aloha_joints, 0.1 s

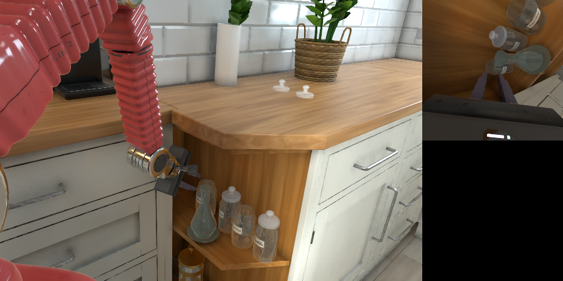R joints 8 55 110 -160 38 84, 705 -153 158, 72 -31 -62, -56 25 -79, 31. Camera -159 -257 658, 92 6 -38, 9 -100 5
[0.138, 0.962, 1.919, -2.790, 0.660, 1.469, 0.24]

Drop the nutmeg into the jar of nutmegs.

[0.113, 0.920, 2.026, -2.791, 0.723, 1.502, 0.55]
